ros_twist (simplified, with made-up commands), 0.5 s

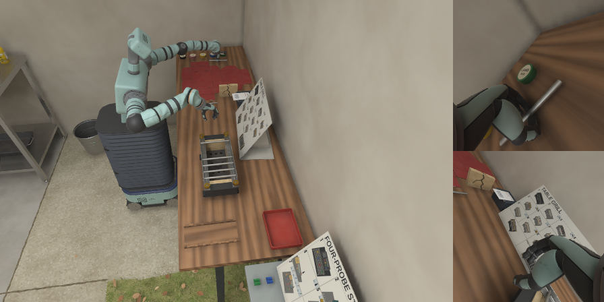R 488 -353 1050, 0 0 -100, 96 28 0, 33, tips 13 17 105, 20 62 105, 5 62 106. L 628 622 857, 0 0 -100, -11 -99 0, 4, tips 15 -27 90, 15 -50 91, 5 -37 62. Base. Camera 430 -1557 2026, 9 69 -72, 99 -12 0

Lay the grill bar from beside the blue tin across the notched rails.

right_twist: {linear: {x: 0.000, y: 0.000, z: 0.000}, angular: {x: 0.00, y: 0.00, z: 0.00}}
right_gripper: {position: 0.032}
right_thumb: {thumb_x: 0.000, thumb_y: 0.000, thumb_z: 0.000}
right_index: {index_x: 0.000, index_y: 0.000, index_z: 0.000}
right_middle: {middle_x: 0.000, middle_y: 0.000, middle_z: 0.000}
left_twist: {linear: {x: 0.000, y: 0.000, z: 0.000}, angular: {x: 0.00, y: 0.00, z: 0.00}}
left_gripper: {position: 0.004}
left_thumb: {thumb_x: 0.000, thumb_y: 0.000, thumb_z: 0.000}
left_index: {index_x: 0.001, index_y: 0.011, index_z: 0.000}
left_middle: {middle_x: 0.000, middle_y: 0.000, middle_z: 0.000}
cmd_vel: {linear: {x: 0.000, y: 0.000}, angular: {z: 0.000}}
